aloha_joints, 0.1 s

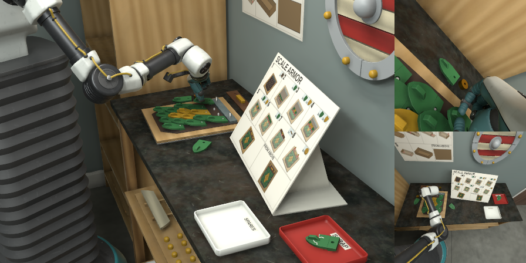R joints 9 35 92 66 -68 -67, 481 -353 40, 26 -5 -96, 49 87 9, 0, tips 18 36 106, 19 55 108, 7 45 66, -10 42 59, -21 41 53. Torso joints 456. Base. Camera -675 -1574 748, 61 66 -44, 72 -69 -4
[0.159, 0.614, 1.597, 1.150, -1.190, -1.176, 0.00, 0.018, 0.036, 0.106, 0.019, 0.055, 0.108, 0.007, 0.045, 0.066, -0.010, 0.042, 0.059, -0.021, 0.041, 0.053, 0.456, 0.000, 0.000, 0.000]

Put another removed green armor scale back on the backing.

[0.160, 0.610, 1.590, 1.148, -1.189, -1.182, 0.00, 0.018, 0.039, 0.104, 0.020, 0.052, 0.107, 0.007, 0.045, 0.066, -0.010, 0.042, 0.058, -0.021, 0.041, 0.053, 0.456, 0.000, 0.000, 0.000]
